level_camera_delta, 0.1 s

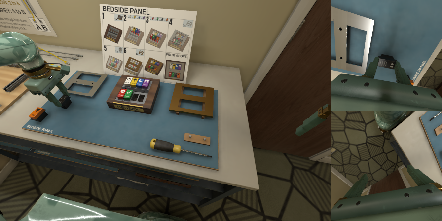R 383 310 145, -1 100 0, -82 -1 58, 110. L -414 423 391, 0 100 0, -16 0 -99, 44. Base. Head 12 52. Camera 474, 0 79 62, 100 0 0

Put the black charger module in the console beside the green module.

R500500500 L500493500500500500491 B500500500
